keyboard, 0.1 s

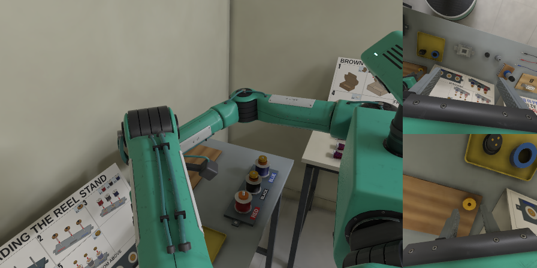R -161 779 746, 0 100 -1, -2 -1 -100, 41. L -87 476 419, 0 100 0, -37 0 -93, 110. Base. Camera 1644, -2 55 83, 100 3 0

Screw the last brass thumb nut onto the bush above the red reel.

R> f11
